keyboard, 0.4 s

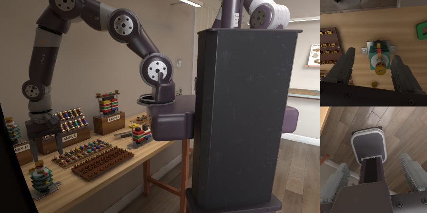R 234 195 978, 0 100 0, 99 0 15, 94. L -381 330 616, 1 100 1, -78 1 -62, 64. Base. Camera 498, 0 26 97, 100 0 0

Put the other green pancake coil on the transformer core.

L> a44 f41 s70 q12
